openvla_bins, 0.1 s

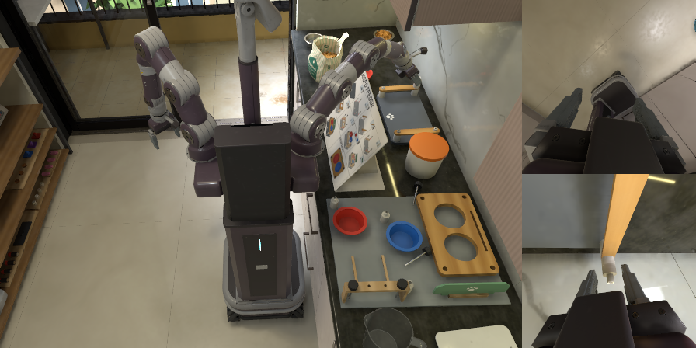R 678 -420 1818, 60 34 73, -34 -71 61, 46. L -391 -144 1713, 3 64 77, 75 -53 41, 94. Base. Camera 1260, -4 -64 -77

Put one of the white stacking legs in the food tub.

122 134 120 129 133 140 124 128 128 128 128 128 128 255 128 128 128
